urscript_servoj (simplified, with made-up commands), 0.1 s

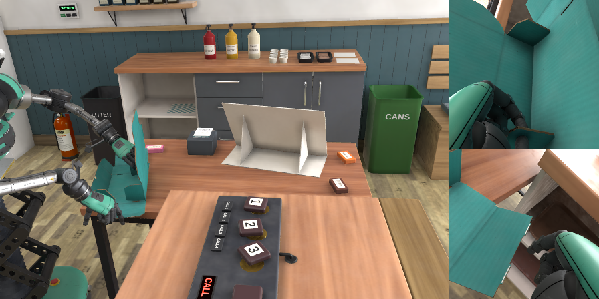R joints 65 80 -75 119 60 -53 50, 457 -289 44, -14 13 -98, 99 -2 -14, 72, tips 15 -12 123, 16 106 123, 6 44 75, -10 40 67, -21 39 60. L joints 61 54 -76 108 47 -29 -10, 540 93 34, 49 -1 -87, -36 91 -21, 0, tips 14 -35 106, 20 -49 106, 6 -46 61, -10 -43 56, -22 -42 51. Torso joints 240. Base. Camera 718 -1450 814, 11 90 -43, 99 -15 -5
right: servoj([1.1280, 1.4018, -1.3008, 2.0715, 1.0446, -0.9217, 0.8795])
right: rq_move(65)
right: set_thumb([0.015, -0.012, 0.123])
right: set_index([0.016, 0.106, 0.123])
right: set_middle([0.006, 0.044, 0.075])
right: set_ring([-0.010, 0.040, 0.067])
right: set_little([-0.021, 0.039, 0.060])
left: servoj([1.0669, 0.9376, -1.3242, 1.8855, 0.8122, -0.5005, -0.1667])
left: rq_move(255)
left: set_thumb([0.014, -0.035, 0.106])
left: set_index([0.020, -0.049, 0.106])
left: set_middle([0.006, -0.046, 0.061])
left: set_ring([-0.010, -0.043, 0.056])
left: set_little([-0.022, -0.042, 0.051])
set_torso([0.240])
set_base([0.000, 0.000, 0.0000])

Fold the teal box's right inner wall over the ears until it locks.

right: servoj([1.0832, 1.3837, -1.3150, 2.0337, 1.0635, -0.8043, 0.8878])
right: rq_move(64)
right: set_thumb([0.016, -0.013, 0.123])
right: set_index([0.016, 0.107, 0.123])
left: servoj([1.0499, 0.9231, -1.3434, 1.8478, 0.8161, -0.4749, -0.1803])
left: set_thumb([0.020, -0.048, 0.097])
left: set_index([0.024, -0.031, 0.092])
left: set_middle([0.006, -0.045, 0.062])
left: set_ring([-0.010, -0.044, 0.055])
left: set_little([-0.021, -0.041, 0.051])
set_torso([0.239])
set_base([0.000, 0.000, 0.0001])
